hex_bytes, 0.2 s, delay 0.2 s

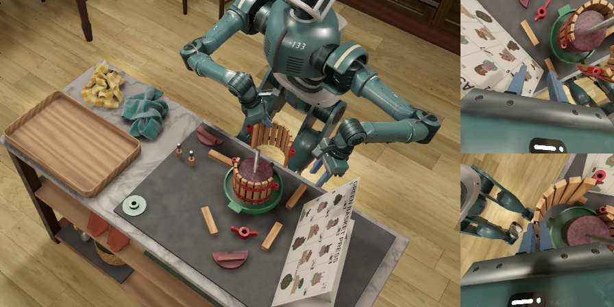R 177 1343 1145, 50 87 4, 7 1 -100, 10. L 313 1322 912, -33 94 -9, -24 1 97, 40. Base. Camera 1594, 3 80 60, 100 -4 0

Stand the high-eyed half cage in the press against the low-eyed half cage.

79B84A831800800800FFF800800800800800800A2F800800800
